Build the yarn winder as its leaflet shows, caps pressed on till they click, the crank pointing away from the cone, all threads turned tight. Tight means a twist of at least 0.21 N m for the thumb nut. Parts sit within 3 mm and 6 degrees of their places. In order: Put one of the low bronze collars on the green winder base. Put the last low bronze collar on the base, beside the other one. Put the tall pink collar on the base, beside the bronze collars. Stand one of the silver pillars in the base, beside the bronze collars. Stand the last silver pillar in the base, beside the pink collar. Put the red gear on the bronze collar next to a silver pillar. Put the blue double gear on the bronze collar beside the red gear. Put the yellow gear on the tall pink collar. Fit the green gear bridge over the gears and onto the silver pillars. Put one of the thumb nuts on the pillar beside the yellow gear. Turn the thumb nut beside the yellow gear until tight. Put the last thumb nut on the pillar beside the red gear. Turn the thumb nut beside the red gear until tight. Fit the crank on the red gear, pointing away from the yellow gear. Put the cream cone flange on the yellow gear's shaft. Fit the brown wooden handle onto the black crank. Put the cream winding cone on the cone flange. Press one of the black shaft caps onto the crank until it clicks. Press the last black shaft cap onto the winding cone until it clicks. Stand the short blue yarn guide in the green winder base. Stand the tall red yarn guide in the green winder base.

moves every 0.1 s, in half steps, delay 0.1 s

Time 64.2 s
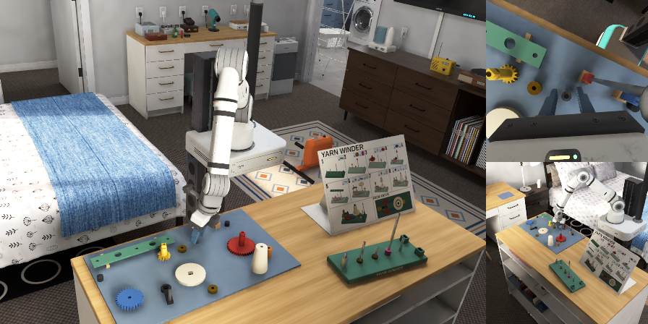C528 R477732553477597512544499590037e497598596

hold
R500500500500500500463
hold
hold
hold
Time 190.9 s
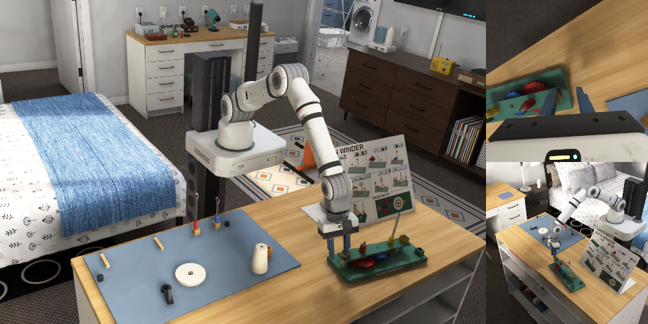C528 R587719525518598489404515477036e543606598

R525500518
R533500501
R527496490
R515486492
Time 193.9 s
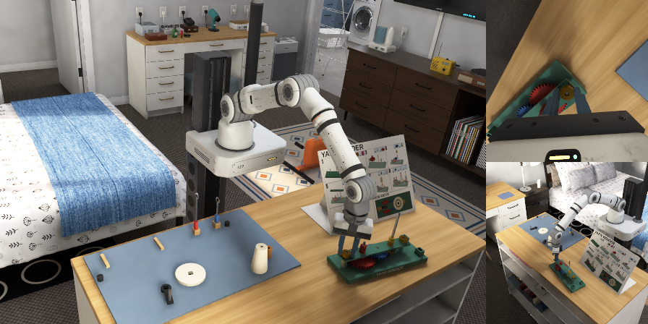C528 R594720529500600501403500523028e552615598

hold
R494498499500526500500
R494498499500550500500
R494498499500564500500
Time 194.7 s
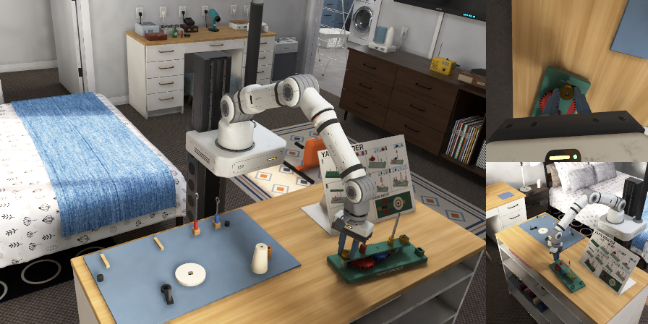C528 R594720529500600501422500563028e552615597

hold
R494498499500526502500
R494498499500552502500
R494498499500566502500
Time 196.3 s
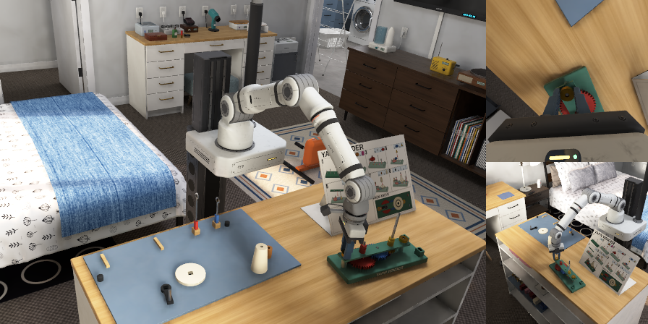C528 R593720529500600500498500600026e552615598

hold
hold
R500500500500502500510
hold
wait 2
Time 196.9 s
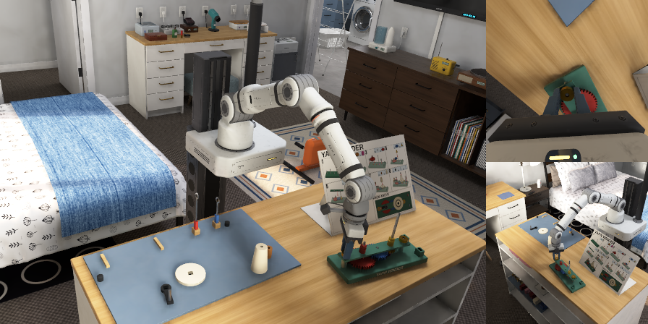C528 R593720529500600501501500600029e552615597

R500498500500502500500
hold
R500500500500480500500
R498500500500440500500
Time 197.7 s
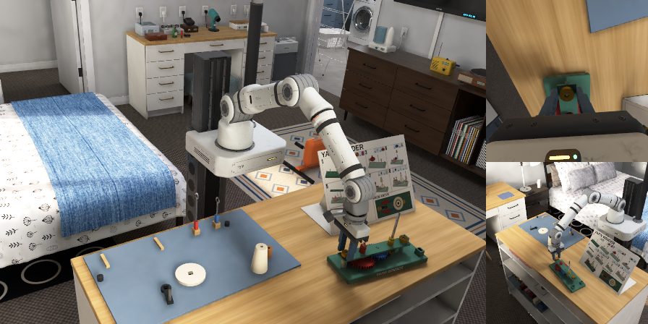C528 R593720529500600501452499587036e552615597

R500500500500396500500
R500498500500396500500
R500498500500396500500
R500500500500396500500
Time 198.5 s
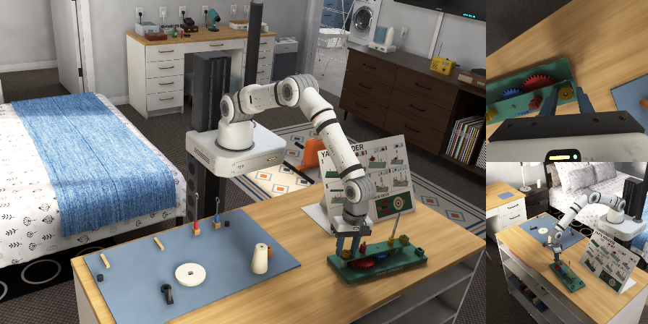C528 R593720529500600501402500479036e552615597

R500500502500500500464
hold
hold
hold
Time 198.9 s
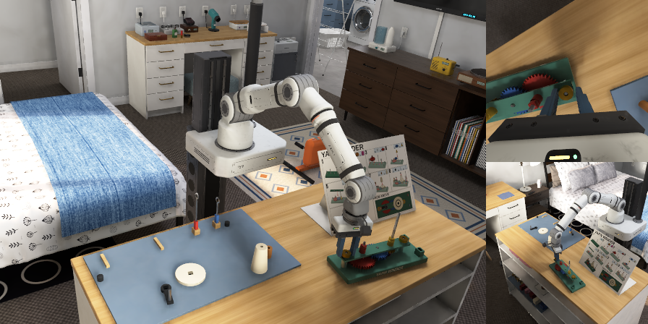C528 R594720529500600501402500478030e552615597

hold
hold
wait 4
R496498499500526502500
R496498499500552502500
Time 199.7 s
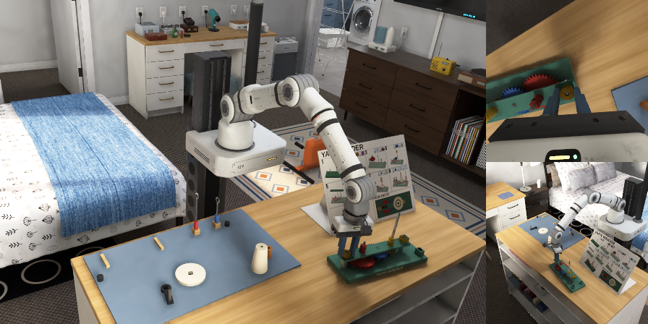C528 R594720529500600501402500479027e552615598

R496498499498564500500
R496498499498560500500
R496498499500544500500
hold
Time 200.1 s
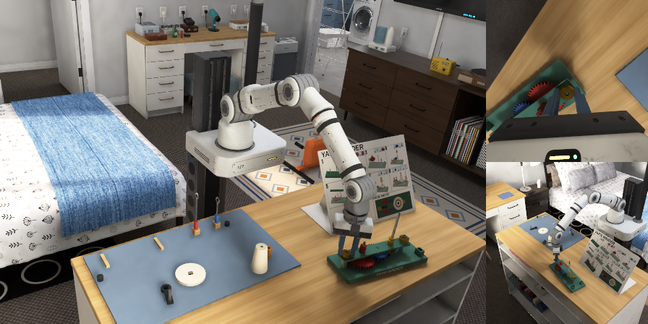C528 R594720529500600500402500518027e552615598

hold
hold
R494500499500528502500
R494500499500554502500
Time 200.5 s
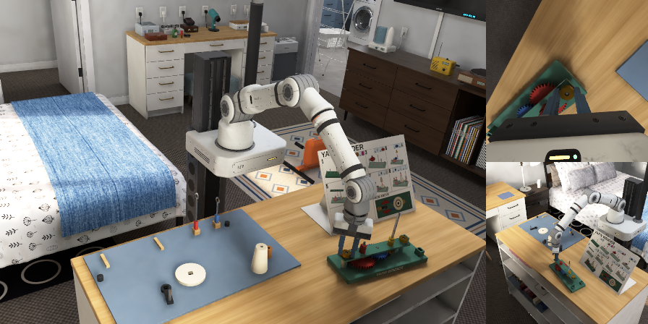C528 R594720529500600501403500523027e552615597

R494500501500568500500
R496498501500564500500
R496498501500544502500
hold
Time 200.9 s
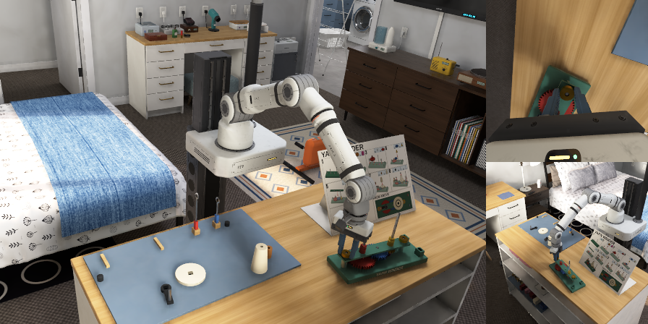C528 R594720529500600501420500560028e552615597

hold
hold
R496500503500526500500
R496500503500550500500
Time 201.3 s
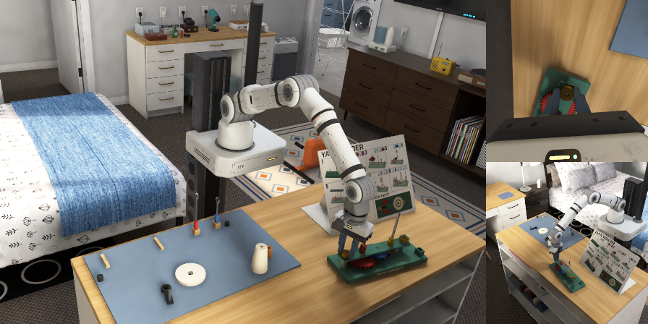C528 R594720529500600501423499564027e552615597

R496498503500564500500
R496498501500564500500
R496498501500546500500
hold
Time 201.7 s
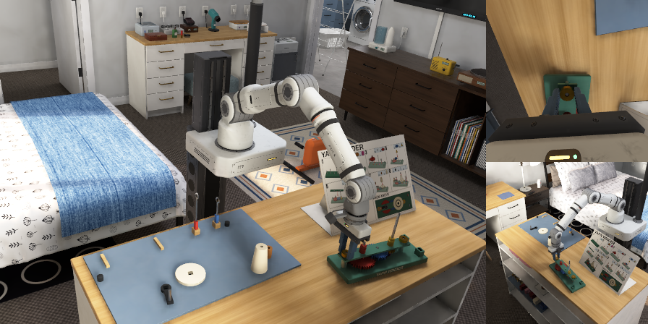C528 R593720529500600500454500589028e552615598

hold
hold
R500500502500502502510
hold
hold
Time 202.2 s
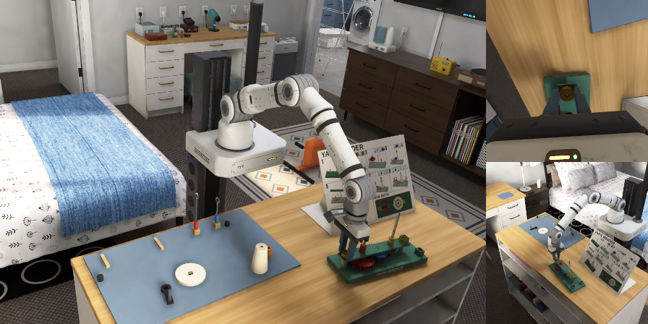C528 R593720529499600500458500591028e552615598

hold
hold
hold
R498492500
R498480500
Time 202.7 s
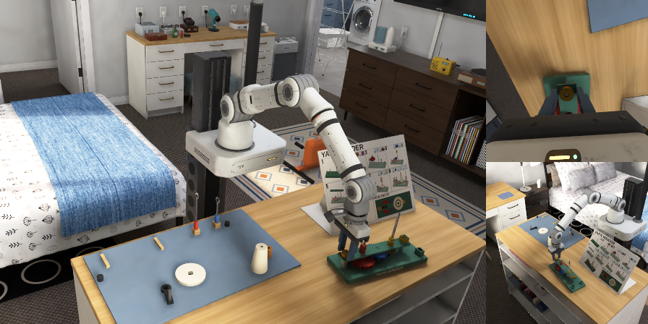C528 R593720529499600500458499591038e552615598

R498466500
R496458499
R479456493500498500500
R453460485500492500500
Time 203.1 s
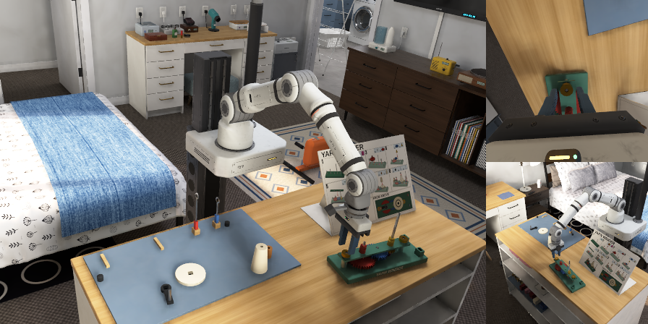C528 R593714529499600500458499591038e551612599

R423468478500484500500
R402476469500474500500
R389482467500464500500
R387484466500460500500
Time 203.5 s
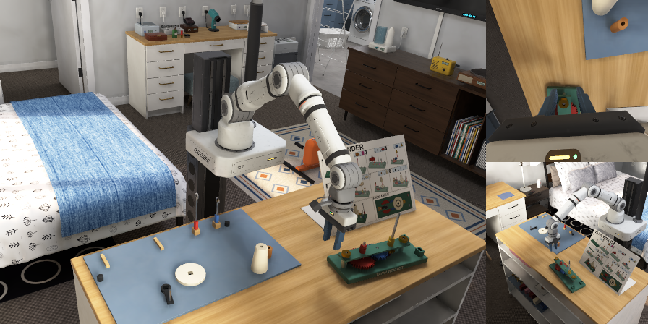C528 R577708524499600500446500584038e543606598

R387484466500458500497
R387486466500458500497
R385490466500458502500
R385492466500460502500
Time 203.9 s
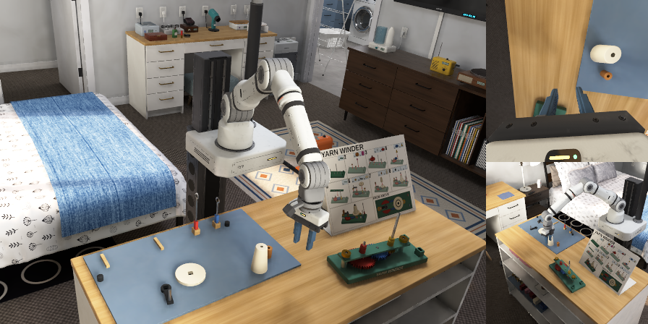C528 R554705517500600500424500565035e531603596

R387492466500460500500
R387494466500458500500
R385498466500458502500
R385502466500458502500
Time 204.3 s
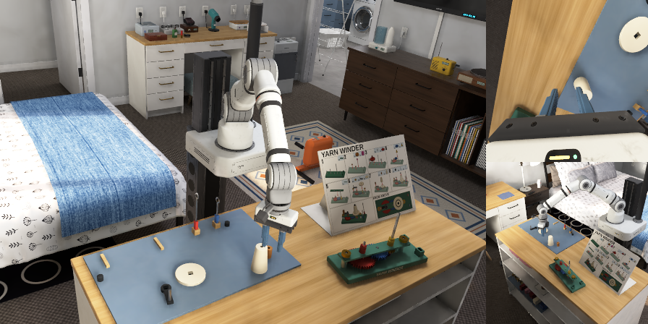C528 R531704511500600500409500541035e520603593

R387506466500458500500
R387508466500458500500
R387512466500458500500
R387516466498458502500
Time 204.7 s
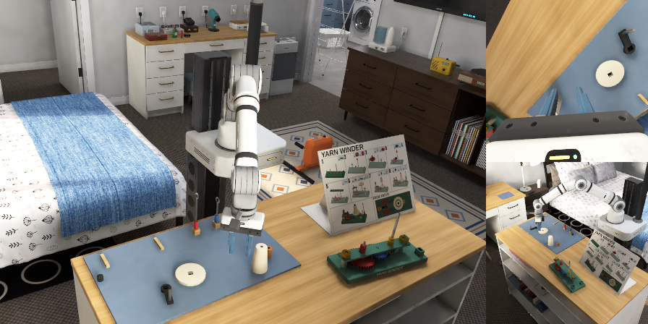C528 R508705504500600501401500513035e509608588

R387520466498460502500
R387522468500460502500
R387524468500460500500
R387526468500460500500
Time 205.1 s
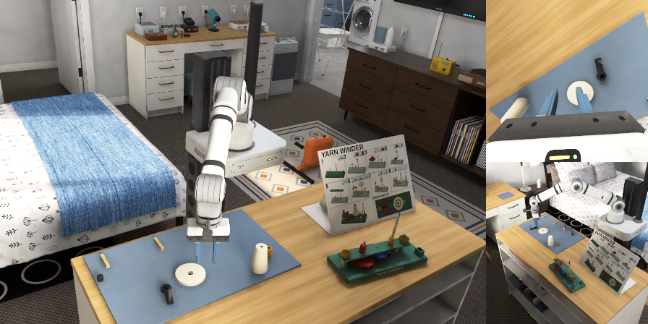C528 R485709497500600501401500484035e497617584

R398528470498466500500
R415534475498476500500
R440538481500486500500
R468540489
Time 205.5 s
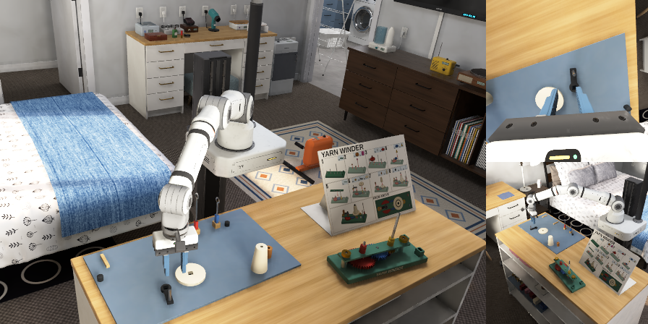C528 R466715491501600500407501464035e486631579

R487530496
R498514498
hold
R500500500
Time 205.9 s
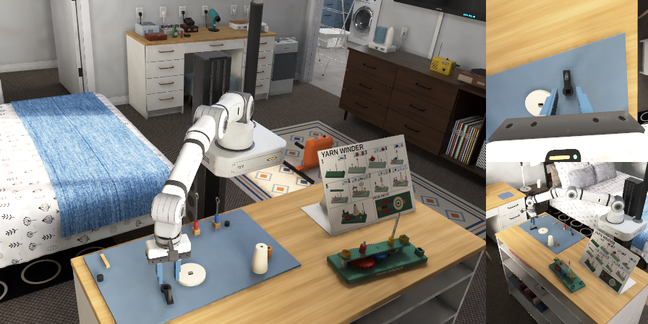C528 R463720490500600501407501462035e484639578

hold
hold
R500512500500502500500
R498526500
R498544502500502500500
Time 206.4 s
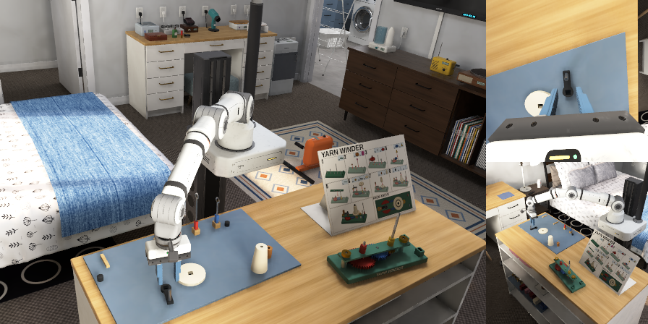C528 R463722490500600501407501463035e484640577

R498550502
R500552502
R500544500
R500532500
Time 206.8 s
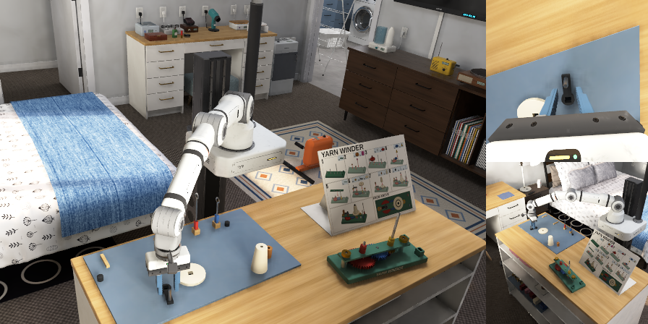C528 R463731491500600501407501464035e483645577

R500518498
hold
hold
hold
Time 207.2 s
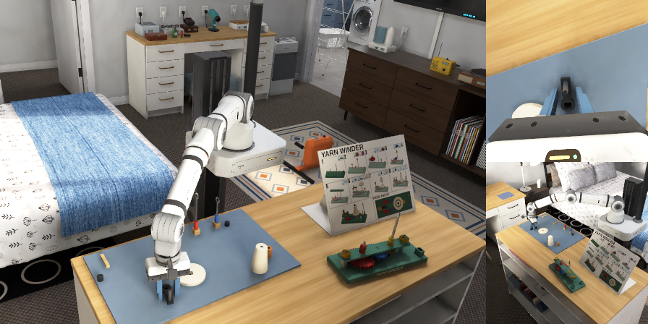C528 R463735490500600501407500464035e483648576

hold
hold
R500500502500500500465
hold
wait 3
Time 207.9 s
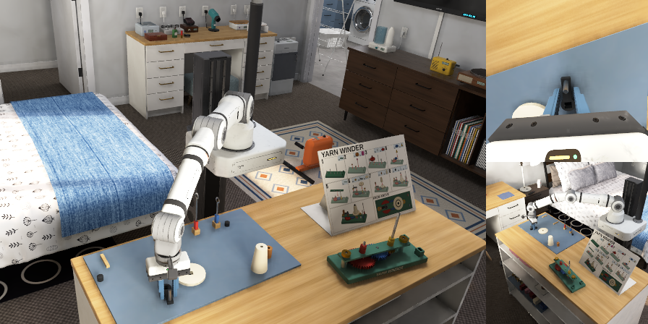C528 R463735490500600501407500464021e483648576

hold
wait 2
R500488500
R500476500
R504458499
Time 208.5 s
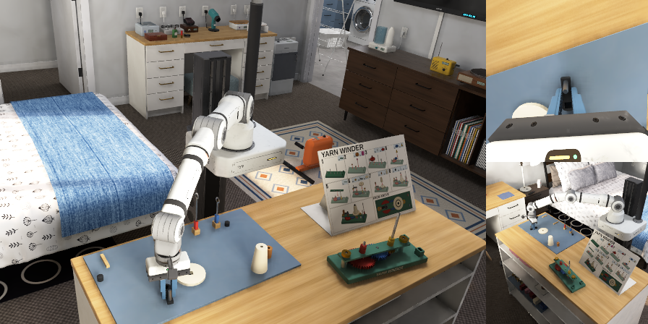C528 R463734490500600501407501464017e483647576

R511448502500502500500
R530434509500506500500
R554428518500512500500
R579436526500522500500
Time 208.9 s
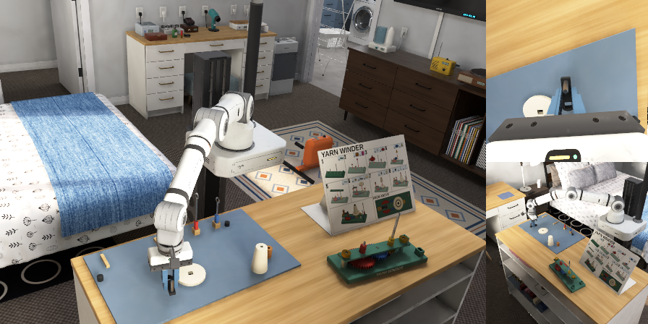C528 R466725491500600500406500465017e485639577

R598454531500532500500
R607468533500536500500
R611472533502538500500
R611474535502538500500
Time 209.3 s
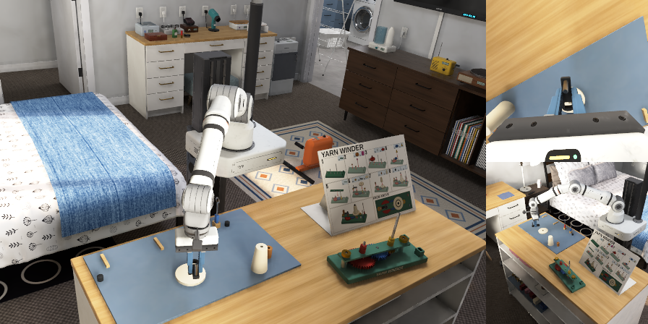C528 R484715497500600500401500484017e495621582

R611476535500538500500
R611478535500538498500
R613480536500538498500
R613484534502540498500
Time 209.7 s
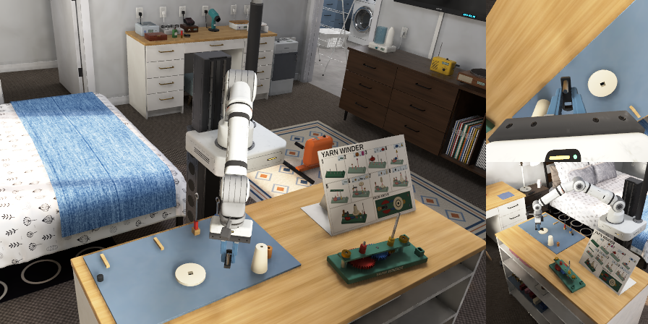C528 R506710504499600500401499511017e506610587

R613486534502540500500
R611486535500538500500
R611488537500538500500
R613488536500538498500
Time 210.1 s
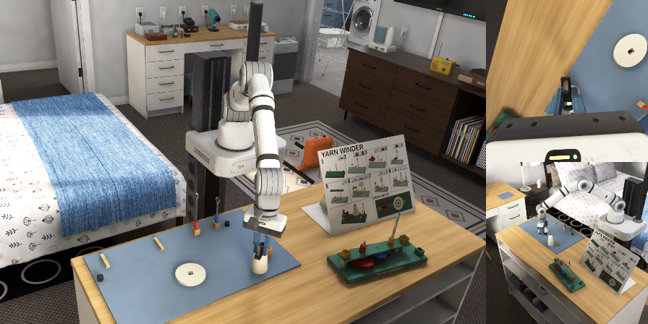C528 R529707511499600500407499537017e518605591

R613492536500538498500
R613494534500538500500
R613496536500540500500
R613500536502540500500
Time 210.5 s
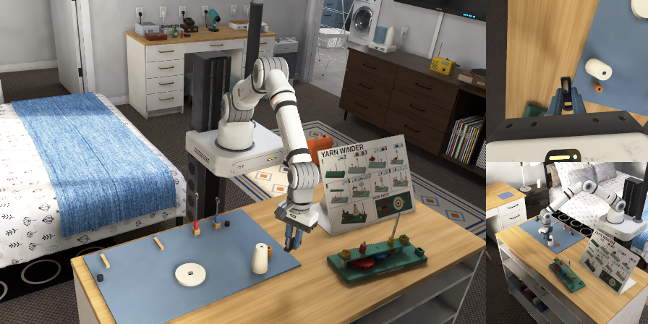C528 R552705518499600500421499561017e529602596

R613500534500538498500
R613502534500538498500
R613504536500538498500
R611508537500534500500
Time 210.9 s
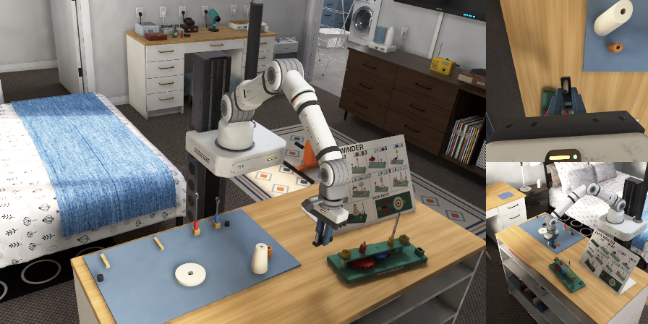C528 R575705524499600500440499580017e541604599

R607508533500528500500
R588506528500520500500
R566504522500510498500
R541502514500504498500
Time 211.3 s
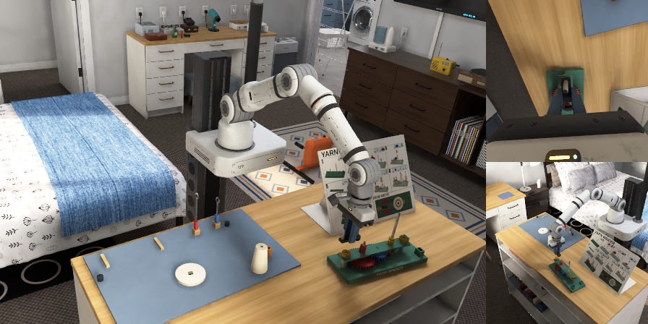C528 R596707531499600500457499590017e552608602

R524502508
R511500502
hold
hold
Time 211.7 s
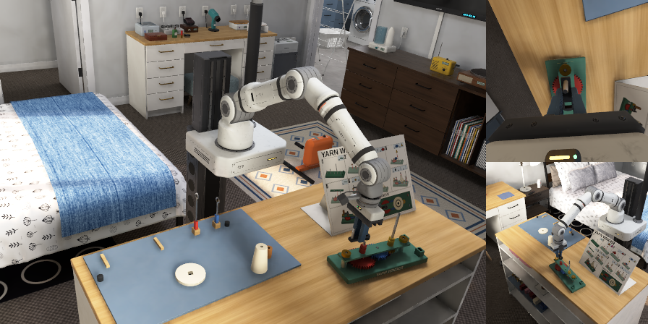C528 R602707533499600500459500591017e555610602

hold
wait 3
R502506502500494500500
R504512499500490500500
R504516499500488500500
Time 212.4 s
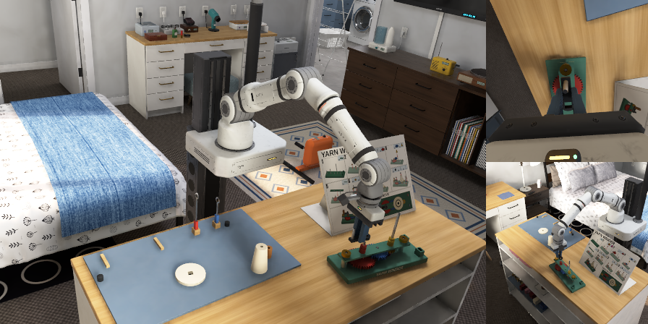C528 R602708533500600500457500590017e555610602

R504514499500488500500
R502514502
R500514500
R500514500
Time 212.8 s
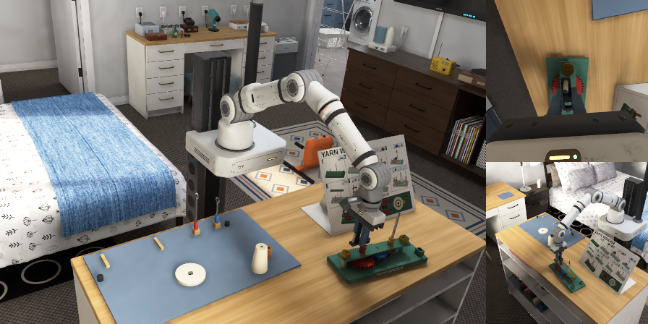C528 R603711533499600500451499587017e556612602

R500514500
R500514500
R500514500
R498512500
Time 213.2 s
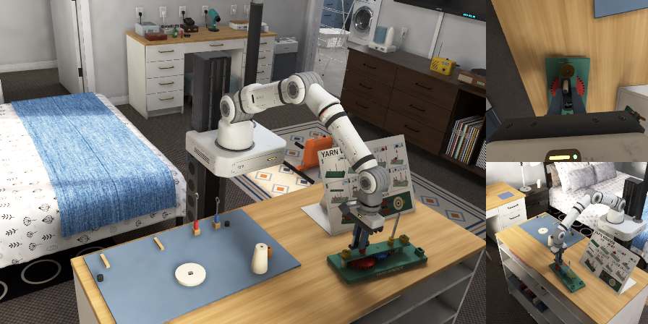C528 R603714533500600500451500587017e556614601

R498510502500504500500
R499508504500512500500
R499506504500518500500
R499506504500518500500
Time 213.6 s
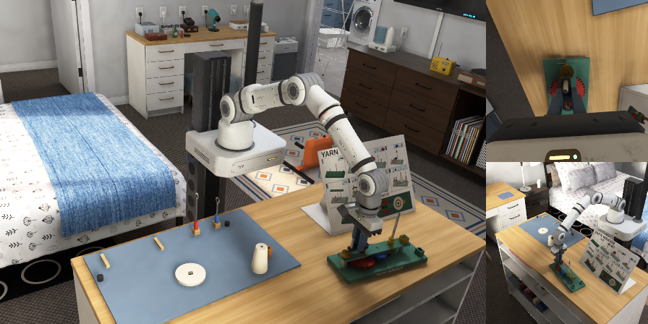C528 R603716533500600500456500590017e556615601

R499504504500516500500
hold
hold
hold
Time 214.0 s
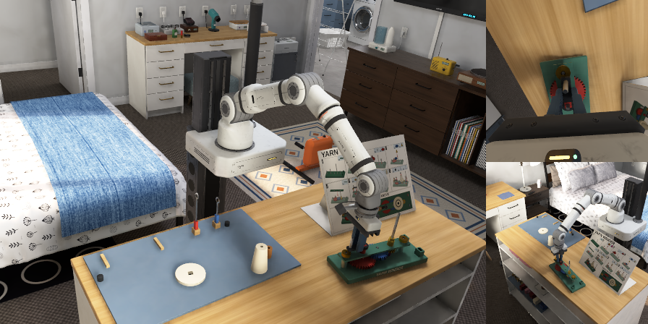C528 R602717533500600500464500593017e556615601

R500502500500500500511
hold
hold
hold
hold
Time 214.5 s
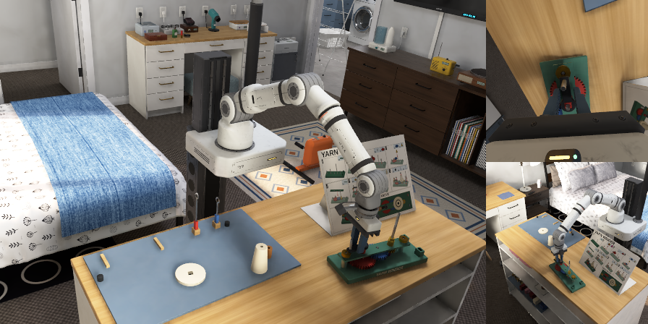C528 R602717533500600500464500593028e556615601

hold
R500492500
R500480500
R498466500
R496458501
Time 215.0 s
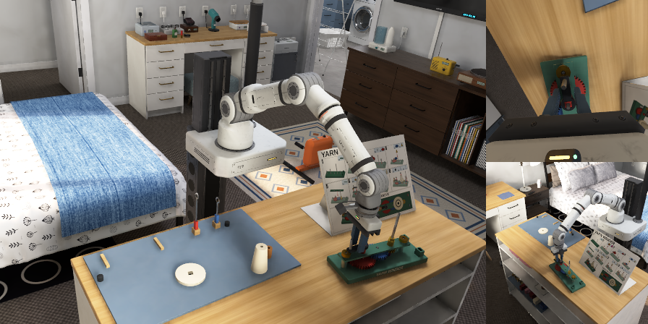C528 R602716533499600500464500593028e556614601

R484448499500502500503
R465440494500504502500
R435444488497506507528
R406464483496510513500
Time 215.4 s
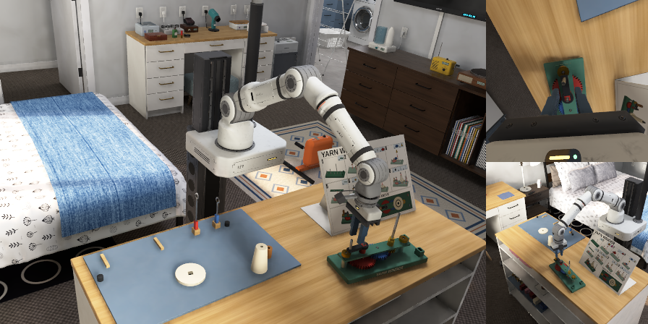C528 R599706533499600500465500594031e553608603

R389486479495514517540
R381498477495516519534
R377504479495516519540
R377506479495516519540
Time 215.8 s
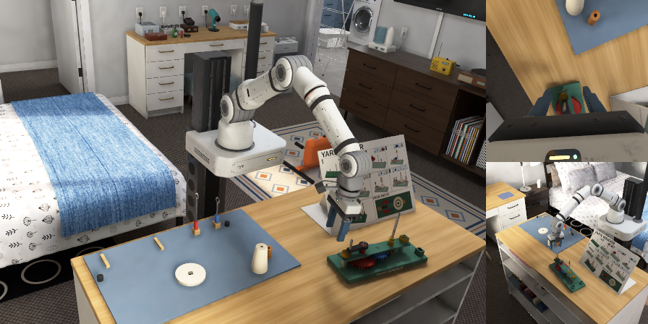C528 R579701529489599497473500596067e545601603

R377510479497518521532
R379512479497518521500
R379516479497516521500
R379516479497516521500
